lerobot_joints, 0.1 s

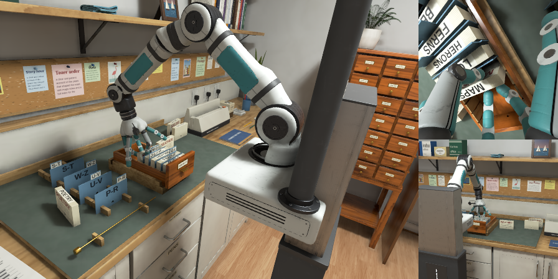R joints -5 43 92 -10 63 10, 573 10 927, -28 -18 -94, 96 -1 -28, 29, tips 0 -23 146, 106 -34 135, 13 18 146, -13 19 147, -106 -34 135. Torso joints 722. Base. Camera -109 714 1410, 44 -81 -39, -85 -51 10
{"j1.pos": -5.2, "j2.pos": 42.9, "j3.pos": 91.7, "j4.pos": -9.7, "j5.pos": 63.0, "j6.pos": 10.3, "grip.pos": 19, "thumb_x.pos": 0.0, "thumb_y.pos": -23.0, "thumb_z.pos": 146.3, "index_x.pos": 105.7, "index_y.pos": -34.3, "index_z.pos": 135.0, "middle_x.pos": 12.8, "middle_y.pos": 18.3, "middle_z.pos": 146.0, "ring_x.pos": -13.0, "ring_y.pos": 18.5, "ring_z.pos": 146.5, "little_x.pos": -105.8, "little_y.pos": -34.4, "little_z.pos": 135.0, "t1.pos": 722.1, "forward.pos": 0.0, "left.pos": 0.0, "turn_left.pos": 0.0}

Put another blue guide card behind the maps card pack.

{"j1.pos": -5.2, "j2.pos": 42.3, "j3.pos": 91.7, "j4.pos": -9.7, "j5.pos": 63.6, "j6.pos": 10.1, "grip.pos": 19, "thumb_x.pos": 0.0, "thumb_y.pos": -22.5, "thumb_z.pos": 146.3, "index_x.pos": 107.4, "index_y.pos": -34.7, "index_z.pos": 134.5, "middle_x.pos": 13.1, "middle_y.pos": 18.5, "middle_z.pos": 146.2, "ring_x.pos": -13.3, "ring_y.pos": 18.8, "ring_z.pos": 146.7, "little_x.pos": -107.9, "little_y.pos": -34.5, "little_z.pos": 134.0, "t1.pos": 722.2, "forward.pos": -0.1, "left.pos": -0.1, "turn_left.pos": 0.0}
